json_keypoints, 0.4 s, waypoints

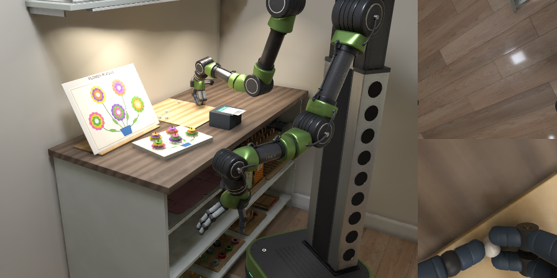R 276 -711 810, 0 0 -100, -12 99 0, 3, tips 0 -10 129, 12 10 130, -12 10 130. L 566 326 765, 32 -11 -94, -95 -7 -31, 126, tips 0 75 145, 12 -74 147, -12 -74 147. Base. Camera 1011 1373 1538, -33 -86 -39, -94 35 1
{"right": {"points": [275.1, -711.3, 930.3, 277.0, -722.8, 810.3, 274.2, -699.9, 810.3], "thumb": [0.0, -10.1, 128.6], "index": [11.5, 9.9, 130.1], "middle": [-11.5, 10.2, 130.0]}, "left": {"points": [527.1, 338.8, 878.2, 496.4, 320.3, 742.4, 634.7, 331.0, 788.2], "thumb": [0.0, 75.2, 145.4], "index": [11.5, -74.1, 146.5], "middle": [-11.5, -74.1, 146.5]}, "base": [0.0, 0.0, 0.000]}

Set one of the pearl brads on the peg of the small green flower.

{"right": {"points": [366.5, -591.2, 993.3, 367.4, -600.9, 873.3, 364.8, -581.1, 873.3], "thumb": [0.0, -7.1, 126.2], "index": [11.5, 7.2, 128.2], "middle": [-11.5, 7.3, 128.2]}, "left": {"points": [527.1, 339.0, 878.1, 496.3, 320.4, 742.3, 634.7, 331.1, 788.1]}, "base": [-0.1, 0.0, 0.000]}
